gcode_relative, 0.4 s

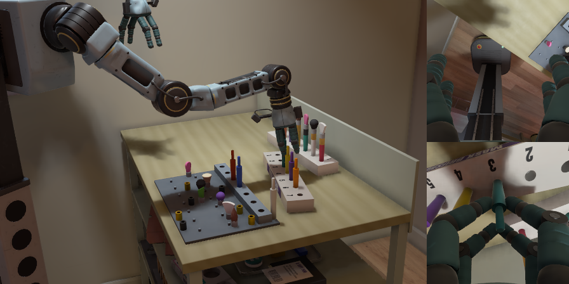R 516 -545 91, 9 -17 -98, 88 48 0, 11, tips 19 -12 131, 19 15 131, -19 6 130, -19 -6 130. L 405 -69 390, 0 0 -100, 0 -100 0, 112, tips 19 66 131, 19 -66 131, -19 -66 131, -19 66 131. Base. Camera -635 -1209 610, 72 60 -35, 62 -78 -5

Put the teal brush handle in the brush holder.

T1 G91 G1 X-0.1 Y0.1 Z-0.3 A0.0 B0.0 C0.0 S23.6
T1 M100 (thumb) 0.0 -15.3 2.6
T1 M100 (index) 0.0 19.2 3.9
T1 M100 (middle) 0.0 18.8 4.5
T1 M100 (ring) 0.0 -19.6 5.0
